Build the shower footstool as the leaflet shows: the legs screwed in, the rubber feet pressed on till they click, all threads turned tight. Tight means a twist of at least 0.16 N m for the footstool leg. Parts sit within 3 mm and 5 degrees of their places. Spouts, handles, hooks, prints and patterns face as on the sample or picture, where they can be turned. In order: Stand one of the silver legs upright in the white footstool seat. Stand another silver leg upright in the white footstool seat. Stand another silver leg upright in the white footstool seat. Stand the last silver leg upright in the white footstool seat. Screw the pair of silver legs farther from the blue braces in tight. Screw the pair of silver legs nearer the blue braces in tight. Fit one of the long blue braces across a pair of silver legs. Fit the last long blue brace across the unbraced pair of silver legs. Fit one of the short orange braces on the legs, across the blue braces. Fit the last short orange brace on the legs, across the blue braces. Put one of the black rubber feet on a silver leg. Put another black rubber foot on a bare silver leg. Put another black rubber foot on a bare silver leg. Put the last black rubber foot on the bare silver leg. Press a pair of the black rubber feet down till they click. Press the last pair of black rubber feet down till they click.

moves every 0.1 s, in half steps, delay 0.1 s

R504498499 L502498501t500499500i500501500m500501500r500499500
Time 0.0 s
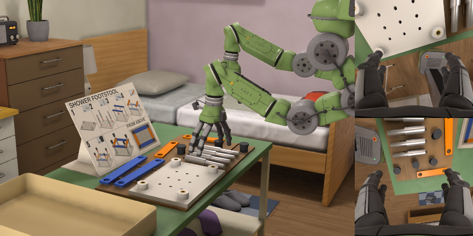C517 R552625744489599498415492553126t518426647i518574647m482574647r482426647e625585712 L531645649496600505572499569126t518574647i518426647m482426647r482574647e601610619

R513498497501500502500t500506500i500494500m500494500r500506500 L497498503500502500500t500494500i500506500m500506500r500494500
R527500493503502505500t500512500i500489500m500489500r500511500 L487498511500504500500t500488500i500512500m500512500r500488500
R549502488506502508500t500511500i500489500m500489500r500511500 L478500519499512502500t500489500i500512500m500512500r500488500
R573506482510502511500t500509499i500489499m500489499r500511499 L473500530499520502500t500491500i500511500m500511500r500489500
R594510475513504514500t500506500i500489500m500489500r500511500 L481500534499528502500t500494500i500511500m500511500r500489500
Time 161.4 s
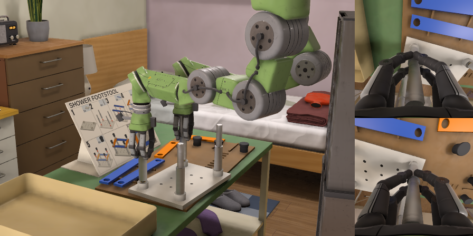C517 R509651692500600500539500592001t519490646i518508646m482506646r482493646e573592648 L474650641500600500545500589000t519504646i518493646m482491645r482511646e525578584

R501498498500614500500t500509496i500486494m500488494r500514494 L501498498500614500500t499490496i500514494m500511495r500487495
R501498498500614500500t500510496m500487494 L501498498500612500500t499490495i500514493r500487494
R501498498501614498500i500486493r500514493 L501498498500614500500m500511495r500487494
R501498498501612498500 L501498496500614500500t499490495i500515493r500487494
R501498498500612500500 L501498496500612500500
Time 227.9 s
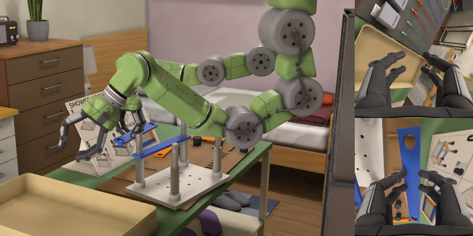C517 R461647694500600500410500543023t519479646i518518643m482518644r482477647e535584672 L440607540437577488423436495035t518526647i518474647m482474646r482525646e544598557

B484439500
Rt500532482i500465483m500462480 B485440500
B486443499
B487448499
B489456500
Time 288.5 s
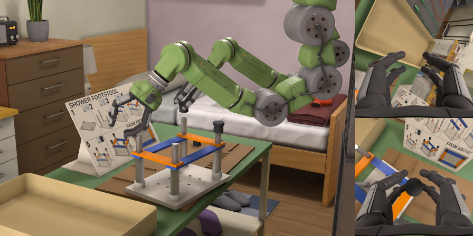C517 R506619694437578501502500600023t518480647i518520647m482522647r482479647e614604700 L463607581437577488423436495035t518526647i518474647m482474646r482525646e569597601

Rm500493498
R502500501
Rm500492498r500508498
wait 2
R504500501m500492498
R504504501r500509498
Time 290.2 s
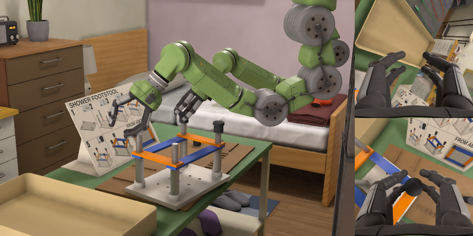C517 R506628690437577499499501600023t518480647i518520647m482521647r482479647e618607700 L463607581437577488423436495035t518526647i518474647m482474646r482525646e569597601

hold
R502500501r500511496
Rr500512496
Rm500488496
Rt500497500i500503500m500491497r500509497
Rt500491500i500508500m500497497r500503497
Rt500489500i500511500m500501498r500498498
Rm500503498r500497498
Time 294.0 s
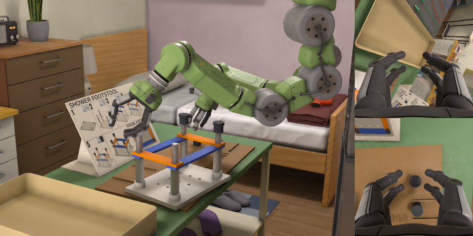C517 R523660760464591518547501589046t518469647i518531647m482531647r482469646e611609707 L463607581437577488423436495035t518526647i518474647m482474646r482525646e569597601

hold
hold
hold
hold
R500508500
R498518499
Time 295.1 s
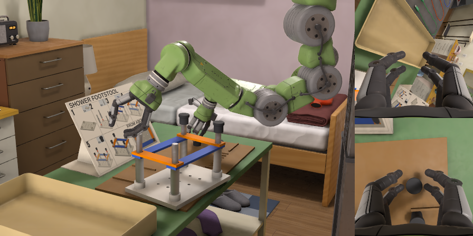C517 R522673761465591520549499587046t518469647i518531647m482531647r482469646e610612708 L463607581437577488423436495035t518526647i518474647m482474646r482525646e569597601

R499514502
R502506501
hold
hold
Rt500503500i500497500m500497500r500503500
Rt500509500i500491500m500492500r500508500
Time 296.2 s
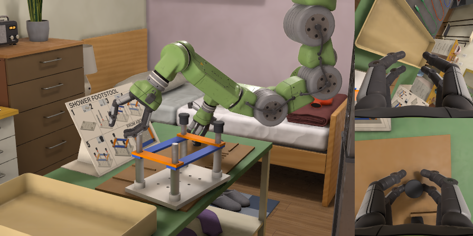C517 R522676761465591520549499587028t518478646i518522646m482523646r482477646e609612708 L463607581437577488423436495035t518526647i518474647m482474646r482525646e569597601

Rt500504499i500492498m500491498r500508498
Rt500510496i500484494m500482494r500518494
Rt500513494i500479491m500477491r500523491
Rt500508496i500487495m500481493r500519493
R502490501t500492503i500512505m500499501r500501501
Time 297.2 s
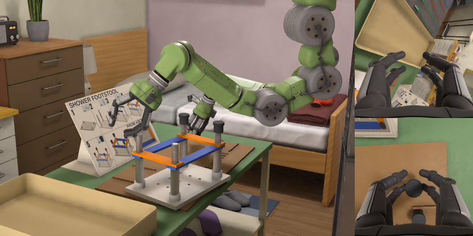C517 R521668760464591520548499588023t518480646i518519646m482522647r482478647e610611707 L463607581437577488423436495035t518526647i518474647m482474646r482525646e569597601

R472432435499486498500r500505499
R468434425499484498500
R467436421499484498500m500495498
R465436420499482498500r500506498
R467436423499482498500
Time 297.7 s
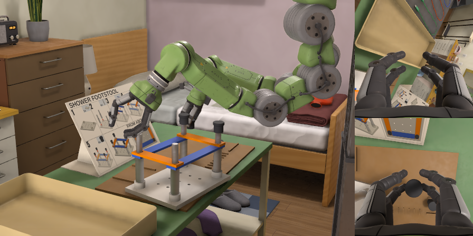C517 R512649740464592515535499594024t518480646i518520646m482522647r482478648e607606706 L463607581437577488423436495035t518526647i518474647m482474646r482525646e569597601

R467436423498484499500m500494499
R467436423498484499500r500506498
R467438421498482499500m500493498
R466438418498482499500r500507498
R466442418498482499500
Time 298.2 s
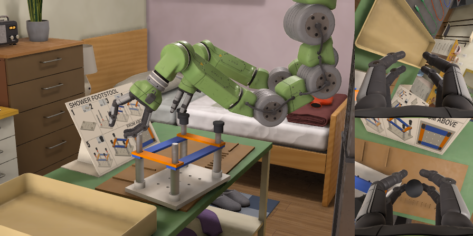C517 R503632719463592508519499598024t518480646i518520646m482522647r482479647e599600704 L463607581437577488423436495035t518526647i518474647m482474646r482525646e569597601

R464448418500482500500m500493497
R463454414500482500500r500507497
R462462409498482501500m500492498
R462470409498484501500r500508497
R461480407498484501500
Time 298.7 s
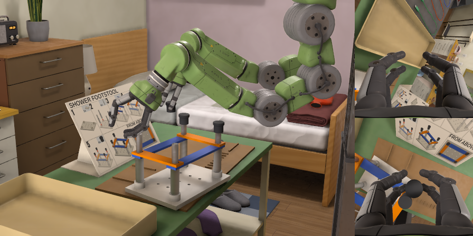C517 R492620695462593502503499600024t518480646i518520646m482522647r482479646e588594699 L463607581437577488423436495035t518526647i518474647m482474646r482525646e569597601

R461486407499482502500m500491498
R461492405499482502500
R459496404499482502500r500508498
R459498404498484501500m500490497
R459500404497484503500
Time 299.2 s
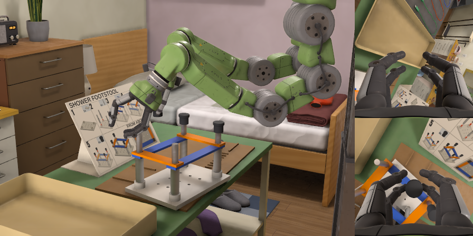C517 R481618669462592497488499599024t518480646i518520646m482521647r482479646e576588690 L463607581437577488423436495035t518526647i518474647m482474646r482525646e569597601

R459500406499482504500r500509498
R460500409499482504500
R465506420499486504500m500490497
R473514437499488504500
R486516461r500510497
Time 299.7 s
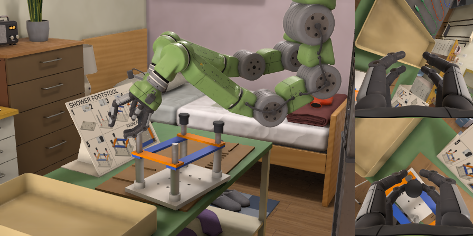C517 R470619645462592491474499597024t518480646i518520646m482521647r482479647e565581679 L463607581437577488423436495035t518526647i518474647m482474646r482525646e569597601

R494514484
R501510498498498501500
Rm500489496
Rr500511497
hold
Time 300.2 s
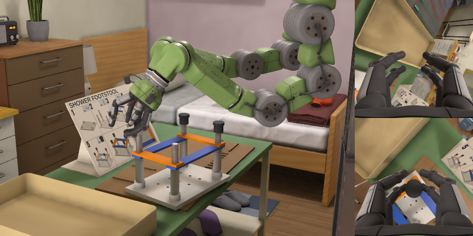C517 R468622641461591489471499596024t518480646i518520646m482521647r482479647e563580677 L463607581437577488423436495035t518526647i518474647m482474646r482525646e569597601

hold
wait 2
Rr500512497
Rm500489497
hold
hold
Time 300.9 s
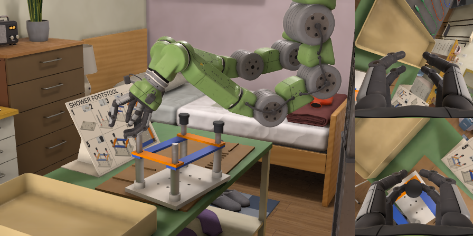C517 R468622641461591489471499596024t518480646i518520646m482520647r482479647e563580677 L463607581437577488423436495035t518526647i518474647m482474646r482525646e569597601

R503500503499500502500r500512496
R503502505
R503506505
R501508504m500488496
R501512504
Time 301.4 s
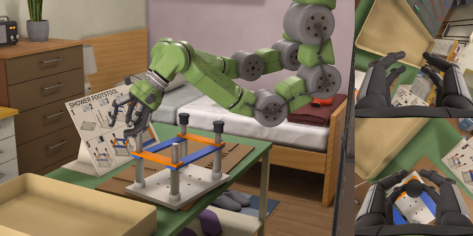C517 R468623641460591489471499596024t518480646i518520646m482521647r482479647e563581677 L463607581437577488423436495035t518526647i518474647m482474646r482525646e569597601

R503514503m500487496
R504516501
R504518501m500486495
R501516502499500502500
R503516503r500513495
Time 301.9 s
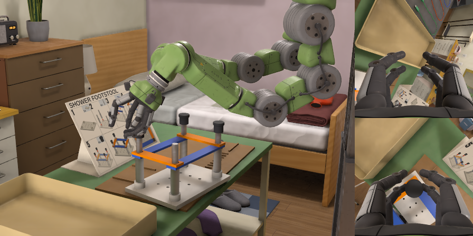C517 R468627641460591489471499596024t518480646i518520646m482522647r482479647e564583678 L463607581437577488423436495035t518526647i518474647m482474646r482525646e569597601

R503512503m500486495
R503508503m500486495r500514495
hold
Rm500486495r500515495
Rm500485495
hold
Rt500497500i500504500m500489495r500512495 Lt500503500i500497500m500498500r500503500
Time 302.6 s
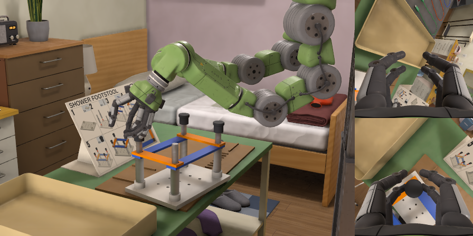C517 R468630642460591489471499596024t518480646i518520646m482521647r482478647e564584678 L463607581437577488423436495035t518526647i518474647m482474646r482525646e569597601

Rt500491500i500510500m500496496r500505496 Lt500506500i500494500m500495500r500506500
Rt500490500i500511500m500499497r500502497 Lt500505500m500495500r500506500
Rm500501498r500500498
Rm500503499r500499499
Rm500504500r500498500
R504494501m500506501r500497500 L505498503
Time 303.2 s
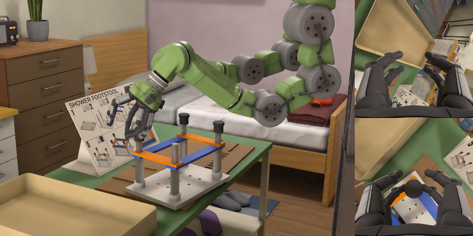C517 R468631642460591489471499596045t518470646i518531647m482523644r482476645e564584678 L463607581437577488423436495046t518531647i518469647m482469647r482531647e569597601

R506488502m500507502r500495501 L509498513504496499500
R511476505r500494502 L514498526509492498500
R520458511500502500500 L523498545518486496500
R525440523499506502500 L533496563524482496500
R528432543499510502500 L539496572527478493500
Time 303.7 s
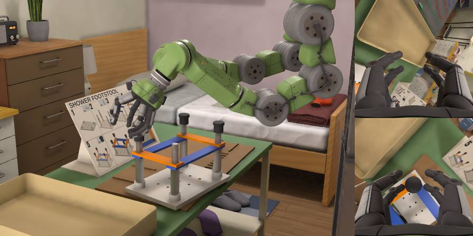C517 R469627642460591489471499596045t518469646i518531647m482530646r482471646e566584679 L465607585438578489423437489047t518531647i518469647m482469647r482531647e570597602

R529434564501514504500 L540496577527476491500
R525446583500520506500 L540496577527476491500
R524462597500522506500 L540498577529476491500
R524476606500524506500 L538498576529474491500
R525486608500522506500 L538498576527474491500
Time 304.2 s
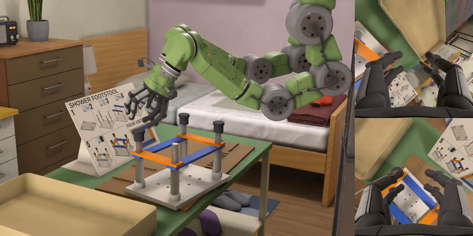C517 R476611660454589494486499599046t518469646i518531647m482531646r482469646e573586686 L476607606446584498425451455047t518531647i518468647m482469647r482531647e576594606

R527494609500522508500 L540498577526474488500
R526498611500522508500 L540498577526474488500e507492512
R526500611500522508500e536520536 L540498577526474488500e499500512
R526500611500520508500e538516535 L540500577526474486500e497502512
R525500608499520510500 L538498576524472486500e497496512
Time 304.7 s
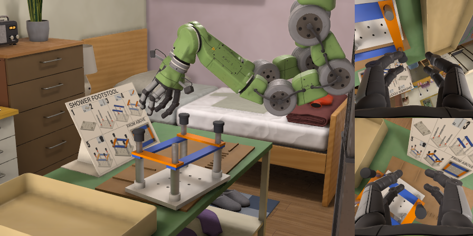C517 R482609689447585503506500600046t518469646i518531647m482531646r482469646e583592696 L486607627454588506436471428047t518531647i518468647m482469647r482531647e579592609

R526502606499520510500 L538500576524472486500e499494512
R526500606497520510500 L540498577524472486500e501492513
R526498606497520510500 L540498575523472485500e498494514
R527500602497520510500e513508514 L538498574523474485500e494496515
R525500594499518510500e526508519 L538500574523472483500e492496516
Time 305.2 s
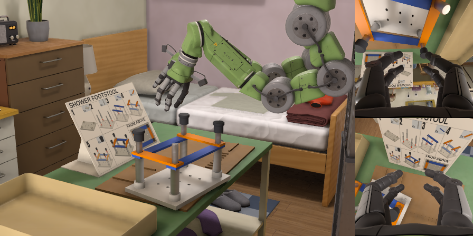C517 R488609718441580511523503597046t518469646i518531647m482531646r482469646e592597704 L496607648462592514456496411047t518531647i518468647m482469647r482531647e579590612

R518500571500512508500e521506514 L538498574521472483500e493494517
R512500547500508506500e510504509 L538498574521472483500e493496519
R506500522e503502505 L538500574521472483500e493494519
R503498505500502500500e498502501 L539502572519472482500e495492517
L539506570520472480500e495498517
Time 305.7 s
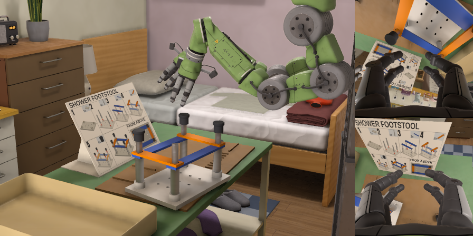C517 R492609735438576517533506594046t518469646i518531647m482531646r482469646e597599707 L506607668471593523481518403047t518531647i518468647m482469647r482531647e578589617

L537510570520472480500e493504519
L535514569518472480500e496502515
L534518567518472480500e498500514
L534526565518472480500e501504513
L533532563516472479500e501508511
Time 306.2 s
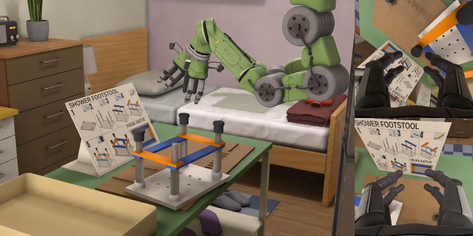C517 R492609735438577517533506594046t518469646i518531647m482531646r482469646e596599707 L516610688481593532512534407047t518531647i518468647m482469647r482531647e577589622

Re498498499 L532538560516472479500e501512513
L532542558516472477500
L531548556514472477500
L529552555514472477500
L529552555514472477500
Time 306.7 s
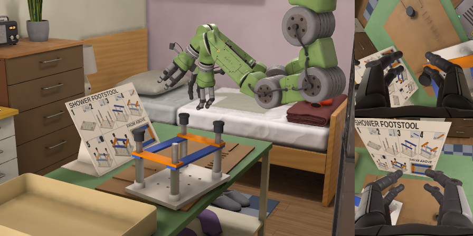C517 R492609735438577517533506594046t518469646i518531647m482531646r482469646e596599707 L525621704491591540543540419047t518531647i518468647m482469647r482531647e578592625

L529554555512474476500
L529554555512474476500
L529556555511474476500
L529556555511474474500
L529554555511472474500
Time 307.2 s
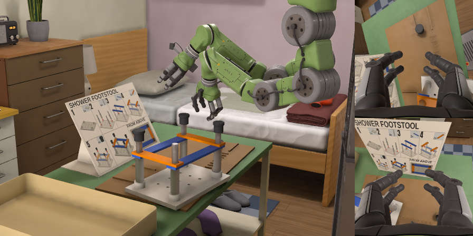C517 R492609735438577517533506594046t518469646i518531647m482531646r482469646e596599707 L533636720500588548570534437047t518531647i518468647m482469647r482531647e578595629

L529554553511474474500
L529554553509474473500
L529554555509474473500
L527554555509474473500
L527554553507476473500
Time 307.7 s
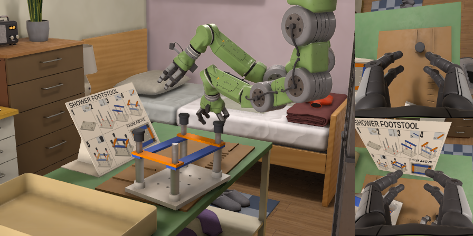C517 R492609735438577517533506594046t518469646i518531647m482531646r482469646e596599707 L540651736509583555589518459047t518531647i518468647m482469647r482531647e576598636

L524548548507478475500
L519536536505484481500
L513524522505490489500
L506510508503496495500
hold
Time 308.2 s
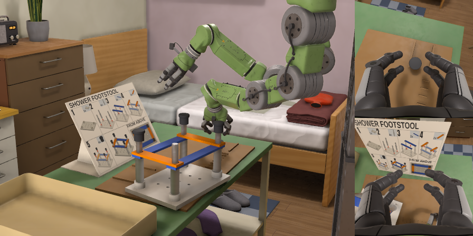C517 R492609735438577517533506594046t518469646i518531647m482531646r482469646e596599707 L546662748515578561597501475047t518531647i518468647m482469647r482531647e574598643

hold
L501498498
hold
hold
R501498496 L501498496
R500498494
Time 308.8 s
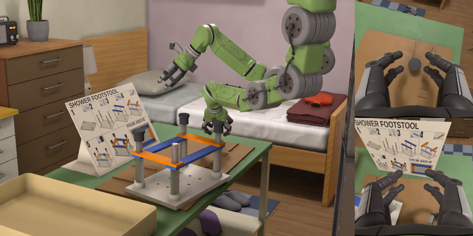C517 R492609735438577517533506594046t518469646i518531647m482531646r482469646e596599707 L546662748515578561597500476047t518531647i518468647m482469647r482531647e574598644

hold
hold
hold
Re504492499 L502508499e497490505
L506518502e498490508
